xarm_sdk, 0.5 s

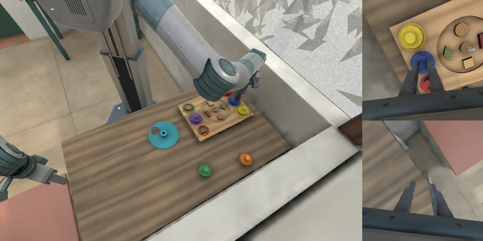R 656 74 99, 0 0 -100, -5 -100 0, 38. L 49 724 63, 0 0 -100, 49 -87 0, 22. Base. Camera 681 547 804, -49 -9 -87, -23 97 3
right.set_servo_cartesian([656.5, 73.6, 99.3, 179.9, 0.0, -2.8])
right.set_gripper_position(254)
left.set_servo_cartesian([48.6, 723.9, 62.7, -179.9, 0.0, 29.0])
left.set_gripper_position(149)
base.move(0.0, 0.0, 0.0)

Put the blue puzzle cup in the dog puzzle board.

right.set_servo_cartesian([656.4, 73.5, 99.3, 179.9, 0.0, -2.8])
left.set_servo_cartesian([48.8, 723.5, 61.6, -179.9, 0.0, 29.0])
left.set_gripper_position(242)
